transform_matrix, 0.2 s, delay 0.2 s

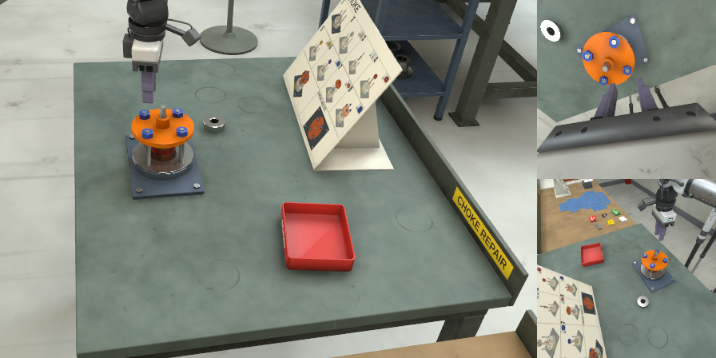R 637 -151 215, 0 0 -100, -39 -92 0, 34. Base. Camera 327 -1217 896, 38 68 -62, 90 -42 10
matrix: 0.921 -0.389 -0.003 0.637 -0.389 -0.921 -0.001 -0.151 -0.002 0.002 -1.000 0.215; gripper: 0.034
base: 0.000 0.000 0.000

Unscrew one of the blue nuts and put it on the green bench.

matrix: 0.915 -0.403 -0.003 0.637 -0.403 -0.915 -0.003 -0.151 -0.002 0.004 -1.000 0.184
